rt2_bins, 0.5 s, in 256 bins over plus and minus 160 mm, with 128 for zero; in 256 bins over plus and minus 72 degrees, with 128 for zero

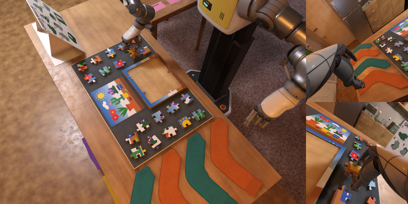R 481 -214 897, 3 7 -100, 99 -12 2, 26, tips 15 21 122, 17 78 124, 7 49 68, -12 47 61. L 398 523 1187, -1 0 -100, -100 0 1, 51, tips 11 -3 134, 16 -94 135, 6 -47 80, -10 -43 71. Base. Camera 883 606 1896, -27 -41 -87, -83 56 0

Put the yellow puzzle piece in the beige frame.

0 115 178 128 131 127 131 229 128 128 128 128 128 128 128 128 128 128 128 128 146 79 56 128 127 127 174 130 120 120 128 135 120 128 128 128 128 128 128 128 128 128
